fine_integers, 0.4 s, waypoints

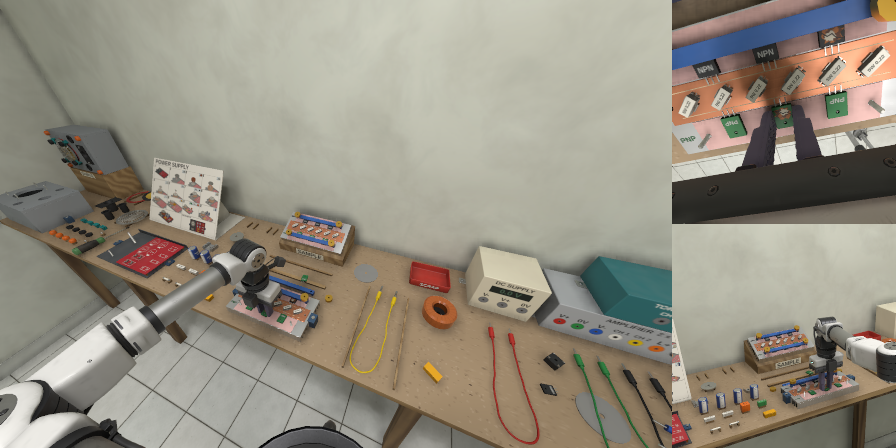R 679 81 41, 0 0 -100, -60 -80 0, 19. Base. Camera 255 -22 636, 78 -21 -59, -25 -97 0
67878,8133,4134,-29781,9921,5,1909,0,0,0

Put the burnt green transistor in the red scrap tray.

67934,7116,8981,-29100,11782,-3,0,2,7,0
